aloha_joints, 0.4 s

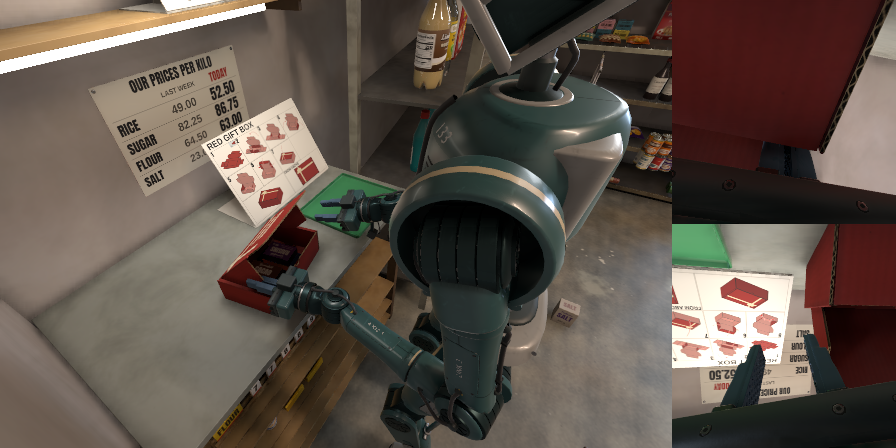R joints 13 34 -65 120 -45 -65 64, 439 -93 122, 96 9 -26, -15 96 -24, 40. L joints -17 5 -16 105 -95 -24 97, 472 186 102, 99 12 0, -12 99 -3, 3. Torso joints 479. Base. Camera 51 514 698, 37 -65 -66, -89 -46 -5
[-0.290, 0.085, -0.284, 1.837, -1.655, -0.413, 1.687, 0.03, 0.235, 0.591, -1.128, 2.090, -0.787, -1.140, 1.119, 0.37, 0.479, 0.000, 0.000, 0.000]

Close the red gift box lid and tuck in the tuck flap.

[-0.291, 0.083, -0.283, 1.839, -1.655, -0.416, 1.687, 0.05, 0.679, 0.667, -1.095, 2.213, 0.050, -1.404, 0.345, 0.55, 0.479, 0.000, 0.000, 0.000]
